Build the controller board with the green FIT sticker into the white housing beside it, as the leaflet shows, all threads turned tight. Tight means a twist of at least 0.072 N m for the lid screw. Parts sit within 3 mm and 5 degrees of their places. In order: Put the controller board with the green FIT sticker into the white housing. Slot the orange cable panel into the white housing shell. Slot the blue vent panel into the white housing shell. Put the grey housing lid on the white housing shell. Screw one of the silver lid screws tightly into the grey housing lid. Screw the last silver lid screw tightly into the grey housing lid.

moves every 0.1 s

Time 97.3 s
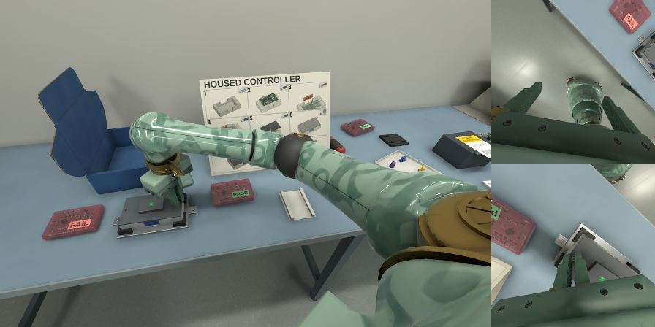C541 R457617336500600500439500420008e529573334 L399570261499600500578500563110e382523190 E461541

R501500501501558500500e502492503
R501500502501558500500
R501500502501558500500
R501500502501558500500
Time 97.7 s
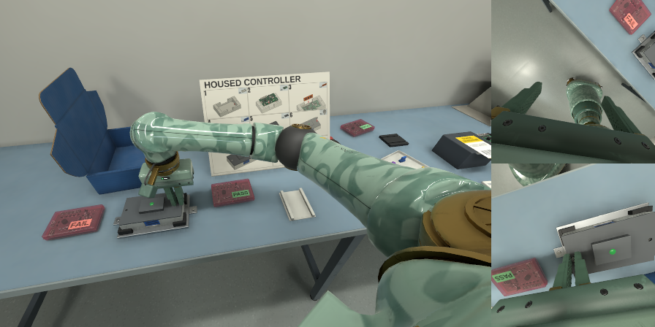C541 R457617336500600499400500497008e529569335 L399571261499600500578500563110e382523191 E461541

R502500502501559500500
R502500502501558500500
R502500502501558500500
R503500502501559500500
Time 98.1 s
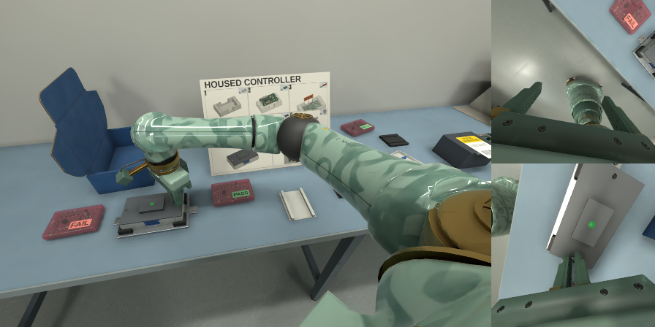C541 R457617336499600499435500576008e530564337 L399571261499600500578500563110e382523190 E461541

R503500502501558499500
R503500501501558499500
R503500501501559499500
R503500501501558500500
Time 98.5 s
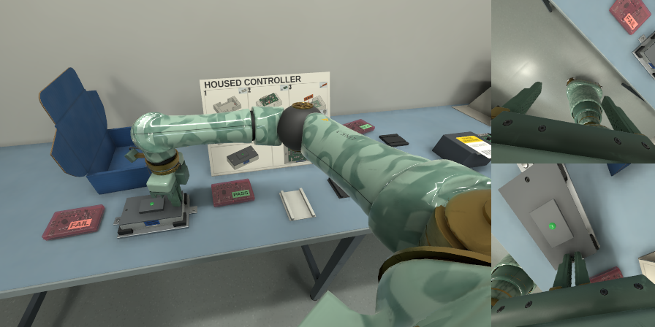C541 R457617336499600500518500598008e530559338 L399571261499600500578500563110e382523190 E461541

R503500501501558500500
R503500500500558500500
R503500500500558500500
R503500500500558500500
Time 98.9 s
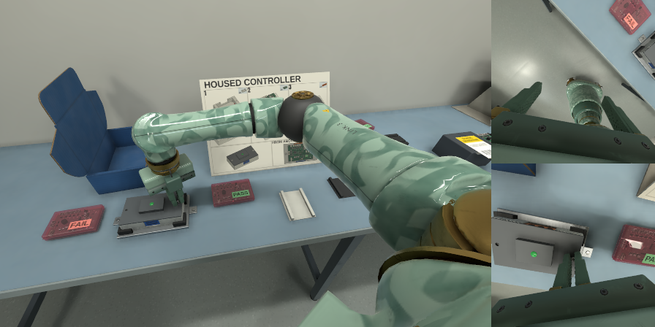C541 R457617336499600500588501548008e530554338 L399571261499600500578500563110e382523190 E461541

R503499500500558500500
R502499499500558500500
R502499499500558500500
R502499499500554500500
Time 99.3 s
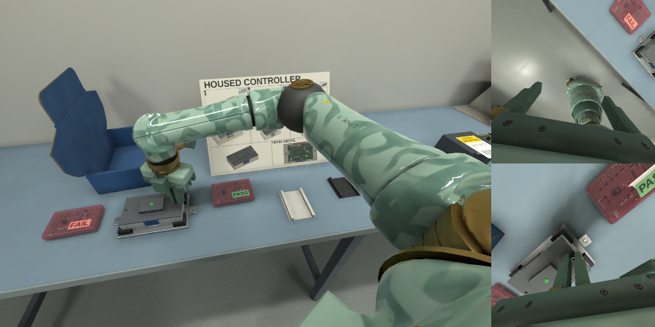C541 R457618336500600500592500462008e529549339 L399571261499600500578500563110e382523190 E461541

R501499500500534500500
hold
hold
hold
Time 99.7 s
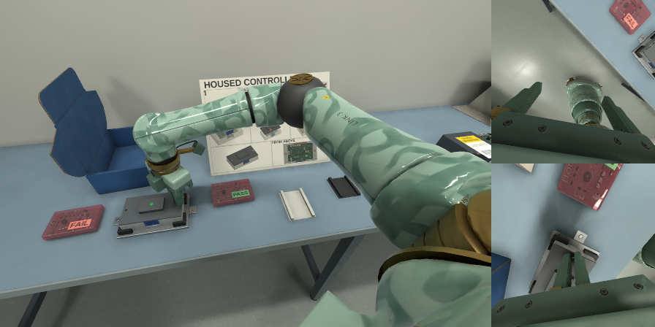C541 R457618336500600500577500436008e528547339 L399571261499600500578500563110e382523190 E461541

R501499500500500500510
R501499500500500500508
hold
R500499499
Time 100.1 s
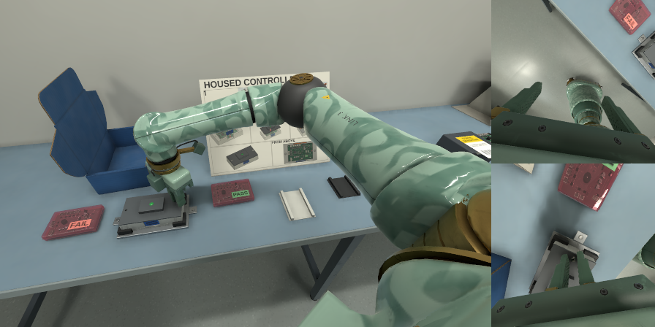C541 R457617336500600500577500436016e528547339 L399571261499600500578500563110e382523190 E461541

R500499499500487500500
R500499499500463499500
R501500500500447499500
R501500500500442500500
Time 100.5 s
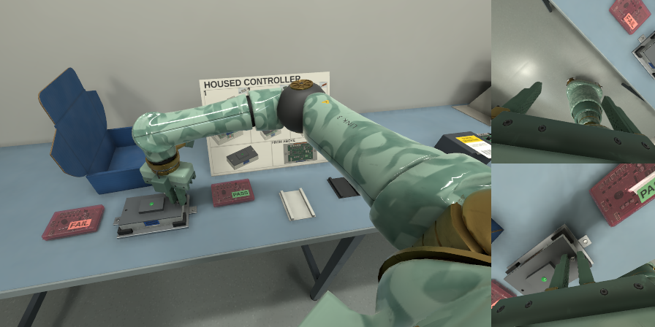C541 R457617336500600500599500489016e529550339 L399571261499600500578500563110e382523190 E461541

R500500499500441500500
R500500499500442499500e501515499
R500500499500443499500
R500500500499442499500
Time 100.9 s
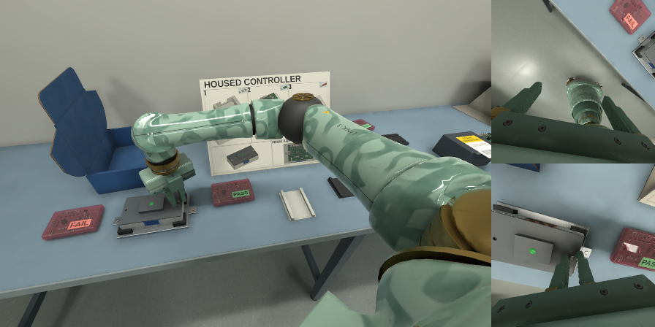C541 R457617336500600500571500571016e530556338 L399570260499600500578500563110e382523190 E461541

R501499500499442500500
R501499499500442500500
R501500499500442499500
R500500499500442499500
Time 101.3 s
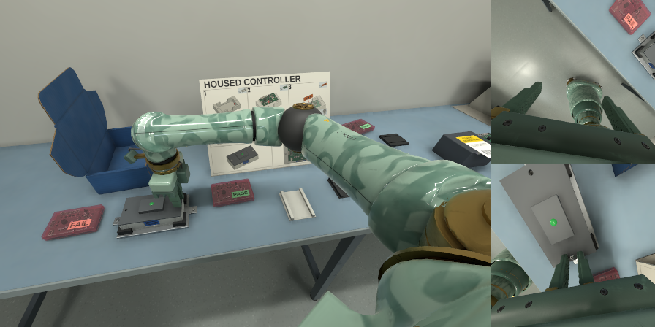C541 R457617336500600500489500599016e530560338 L399570261499600500578500563110e382523190 E461541

R500500500500442500500
R500500500499442500500
R500500499499442499500
R500500499500442499500
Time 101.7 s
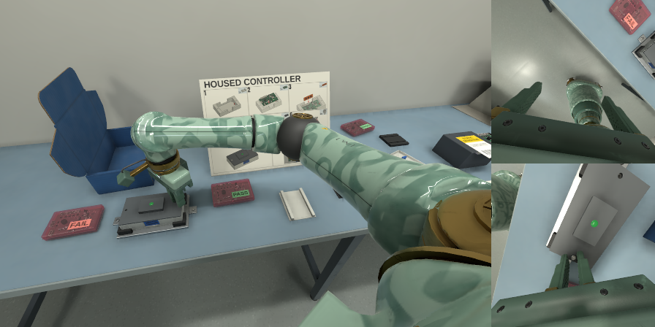C541 R457617336500600500416501554016e530565336 L399570260499600500578500563110e382523190 E461541

R500499500500442500500
R501499500500442500500e500514496
R501500500500442500500
R500500499500442500500
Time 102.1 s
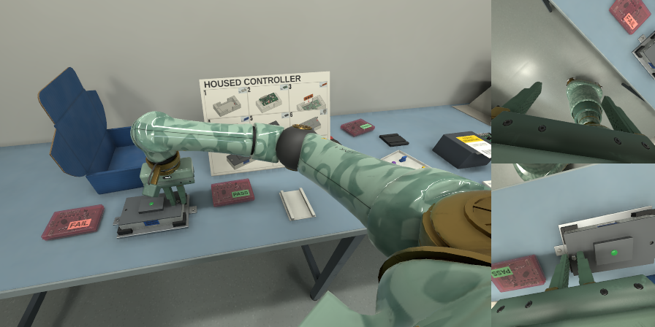C541 R457617336500600500405500470016e530570335 L399570260499600500578500563110e382523190 E461541

R500499499500442500500
R501500499500442499500
R500500500500442499500
R500500500499442500500e497513493
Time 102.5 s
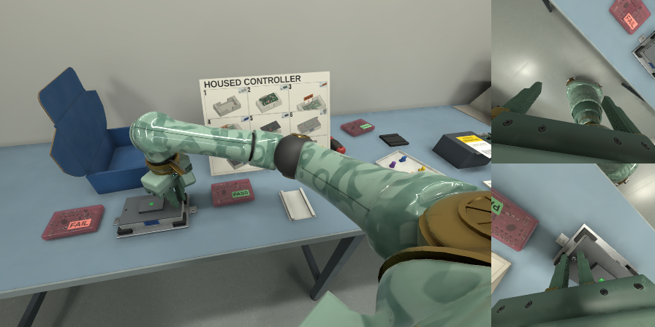C541 R457617336500600500464500407016e529574333 L399570260499600500578500563110e382523190 E461541

R500500499499442500500
R501500499500442499500
R501500499500455499484
R500500500500479500500
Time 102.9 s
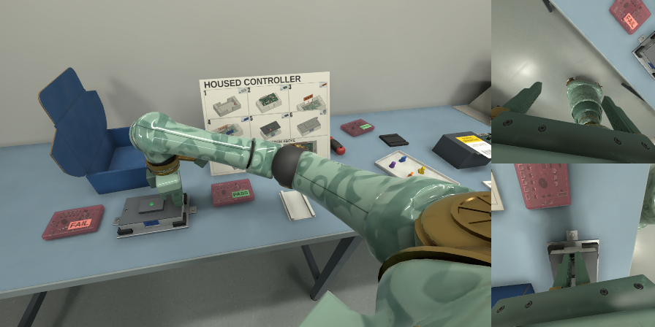C541 R457617336500600500535500406008e528579331 L399571261499600500578500563110e382523190 E461541

hold
R500500500500500500500
R500500500500513500500
R500500500500537501500
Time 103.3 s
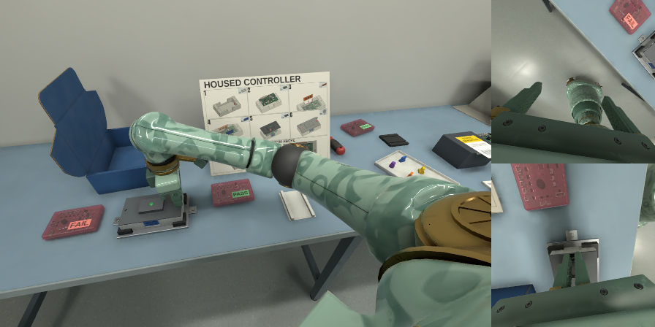C541 R457617336500600500522500402008e528579331 L399571261499600500578500563110e382523190 E461541

R501500500501554501500e503493505
R501500500501558500500
R500500500501558500500
R500500501501558500500
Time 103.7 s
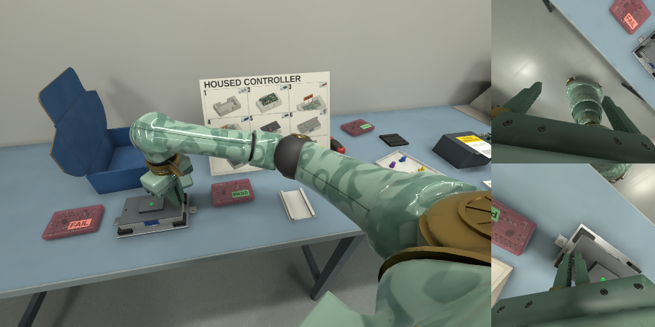C541 R457617336500600500439500421008e529574333 L399570261499600500578500563110e382523190 E461541

R501500501501558501500
R501500502501559501500
R501500502501559500500
R501500502501558500500
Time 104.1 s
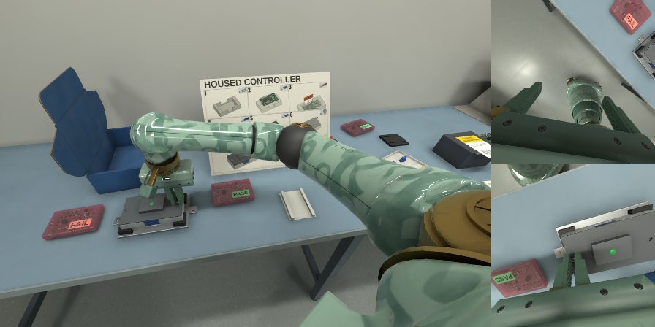C541 R457617336500600500400500499008e530569335 L399570261499600500578500563110e382523190 E461541

R502500502501558500500e501492503
R502500502501558500500
R502500502501558500500
R503500502501558500500
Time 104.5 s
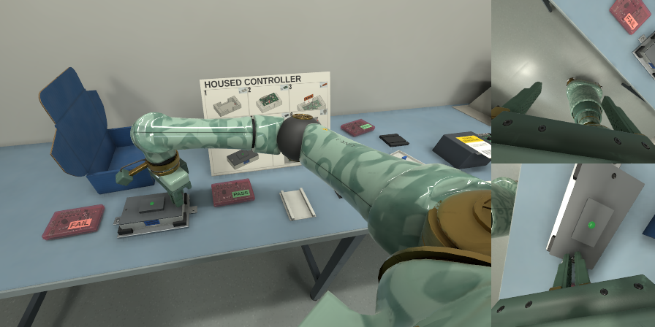C541 R457617336499600500436500576008e530565337 L399570261499600500578500563110e382523190 E461541

R503500502501559500500
R503500502501559499500
R503500501500558499500
R504500501500558500500
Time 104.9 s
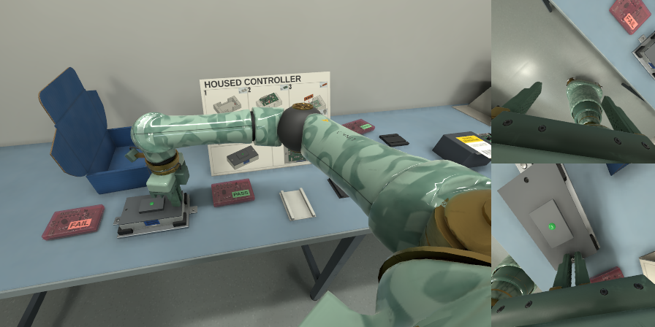C541 R457617336499600500520500598008e530560338 L399570261499600500578500563110e382523190 E461541

R504500501501559500500
R504500500501558499500
R503500500500558499500
R503500500500558499500
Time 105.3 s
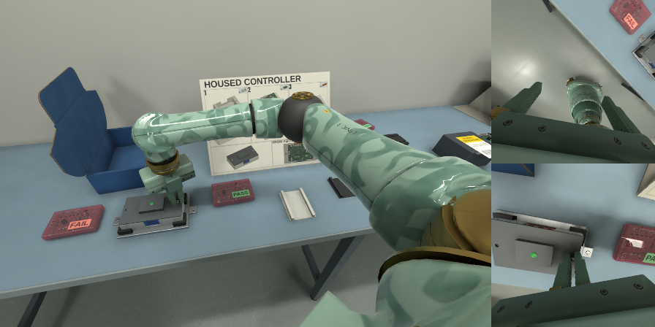C541 R457617336499600500589501546008e530555338 L399570261499600500578500563110e382523190 E461541

R503500500500558500500
R503500499500558500500
R502500499500558500500
R502500499501558500500
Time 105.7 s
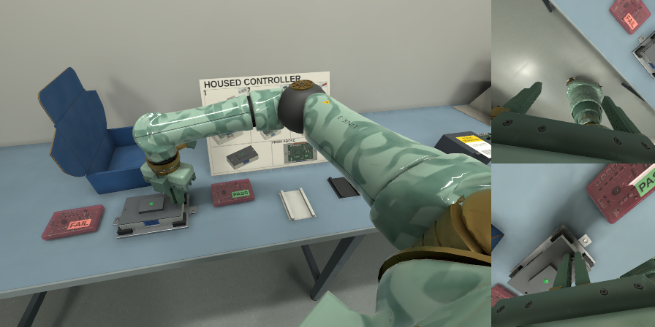C541 R457617336500600500592500461008e529550339 L399570261499600500578500563110e382523190 E461541

R501500500501545500500
R501500500500522500500
hold
hold
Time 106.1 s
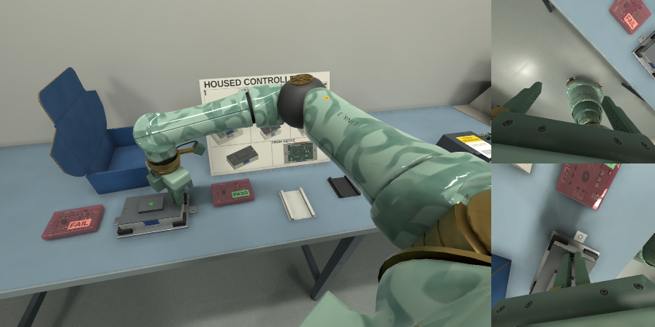C541 R457617336500600500576500435008e528547339 L399570261499600500578500563110e382523190 E461541

R501499500500499500510
R501499500500495500508
R500499500500475500500
R500499499500454499500
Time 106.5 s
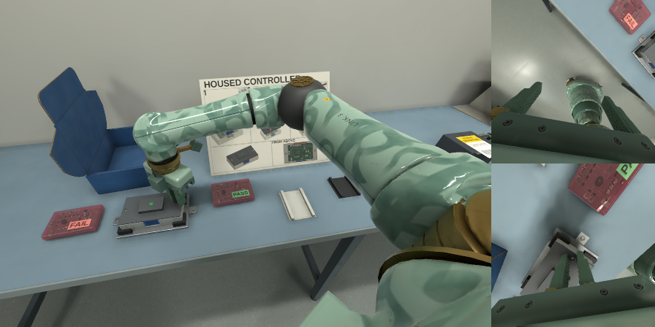C541 R457617336500600500590500457016e529548339 L399570260499600500578500563110e382523190 E461541

R500499499500444499500
R500499499500442500500
R501500499500442500500
R501500500500442499500
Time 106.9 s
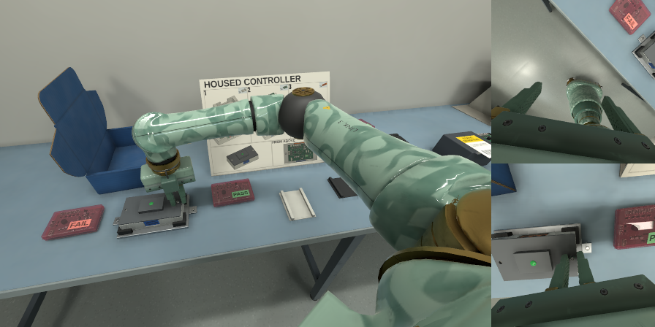C541 R457617336500600500591500542016e530553339 L399570260499600500578500563110e382523190 E461541

R500500500500441499500
R500500499499441499500
R500499499499441499500e501516497
R500499499500442500500
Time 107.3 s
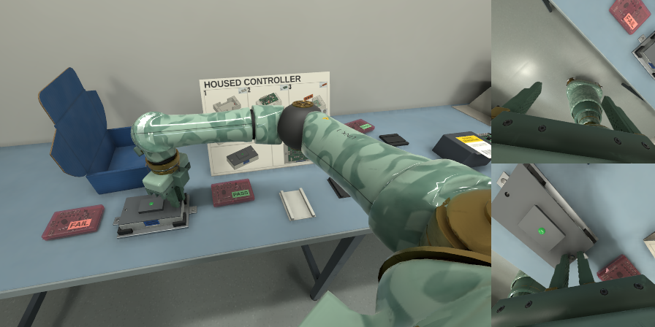C541 R457617336500600500523500597016e530559338 L399570261499600500578500563110e382523190 E461541

R501500500500442500500
R501500500500442499500
R500500500500442499500
R500500500499442500500
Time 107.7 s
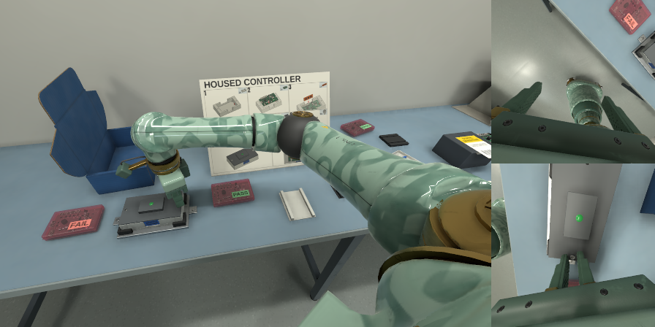C541 R457617336500600500439500579016e530564337 L399571261499600500578500563110e382523190 E461541

R500500499499442500500
R500500499500441500500
R500500499500441499500
R501500499500442499500
